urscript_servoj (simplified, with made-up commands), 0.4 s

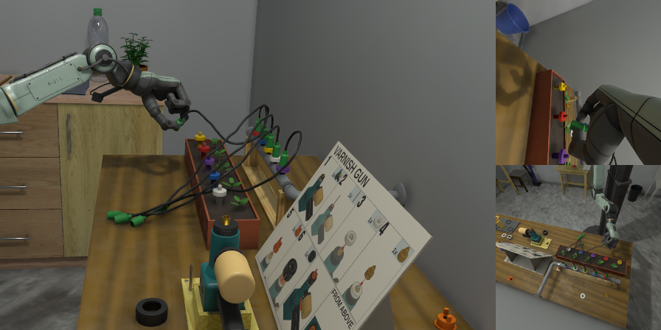R joints -86 1 111 -17 -54 -28, 185 560 158, 57 31 -76, -28 94 17, 4, tips 21 37 129, 25 67 131, 8 54 76, -13 52 67. Torso joints 726. Base. Camera 1332 -272 564, -69 64 -33, 66 74 7
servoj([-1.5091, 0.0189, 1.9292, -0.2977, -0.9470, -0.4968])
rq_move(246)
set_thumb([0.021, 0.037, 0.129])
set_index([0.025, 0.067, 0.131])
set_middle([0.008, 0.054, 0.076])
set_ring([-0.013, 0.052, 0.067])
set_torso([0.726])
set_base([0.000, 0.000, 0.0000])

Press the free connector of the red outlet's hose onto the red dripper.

servoj([-1.5519, 0.0386, 1.8068, -0.5010, -0.7318, -0.5490])
rq_move(255)
set_thumb([0.024, 0.054, 0.121])
set_index([0.028, 0.050, 0.122])
set_middle([0.008, 0.053, 0.076])
set_base([0.000, 0.000, 0.0001])
